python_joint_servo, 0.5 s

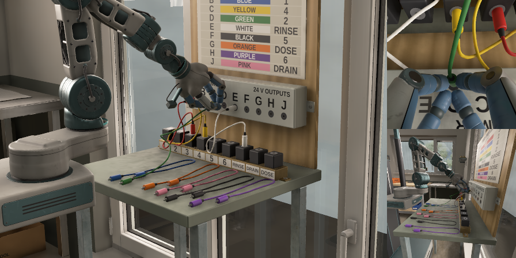R joints -13 29 -12 144 -12 -1 -55, 632 -13 168, 76 -1 -65, 47 69 54, 8, tips 0 -17 157, 20 0 157, 0 11 154, -11 0 154. Torso joints 576. Base. Camera -643 -1367 523, 64 73 -23, 75 -66 -2
arm.servo_j([-0.228, 0.514, -0.211, 2.515, -0.203, -0.012, -0.955])
arm.gripper.move(0.008)
arm.move_thumb(0.000, -0.017, 0.157)
arm.move_index(0.020, 0.000, 0.157)
arm.move_middle(0.000, 0.011, 0.154)
arm.move_ring(-0.011, 0.000, 0.154)
torso.move(0.576)
base.move(0.000, 0.000, 0.000)

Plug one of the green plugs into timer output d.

arm.servo_j([-0.262, 0.516, -0.179, 2.482, -0.153, -0.019, -0.910])
arm.gripper.move(0.000)
arm.move_thumb(0.000, -0.010, 0.154)
arm.move_index(0.009, 0.000, 0.152)
arm.move_middle(0.000, 0.007, 0.152)
arm.move_ring(-0.007, 0.000, 0.152)
